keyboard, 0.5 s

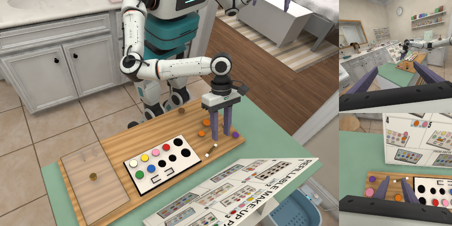R 250 614 429, 19 90 -38, -89 -1 -46, 42. L 493 367 976, -28 19 -94, -96 2 29, 128. Base. Camera 706, 8 76 64, 99 -10 0

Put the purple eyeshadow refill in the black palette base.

R> d83 f25 w41 q14
